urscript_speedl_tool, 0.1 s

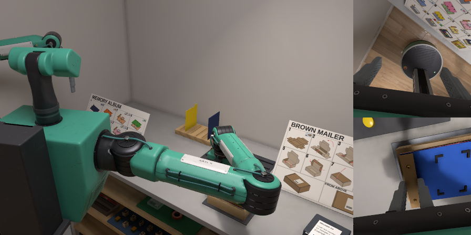R 176 799 1039, 0 100 -1, 79 0 -61, 21. L -514 499 1300, 0 100 0, 98 0 -22, 110. Base. Camera 893, 0 44 90, 100 0 0

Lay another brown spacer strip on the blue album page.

speedl(in_tool([-0.001, 0.000, 0.013, 0.00, 0.00, 0.00]), a=5) # right
rq_move(226) # right
speedl(in_tool([0.000, 0.000, 0.000, 0.00, 0.00, 0.00]), a=5) # left
rq_move(0) # left
set_base([0.000, 0.000, 0.00])
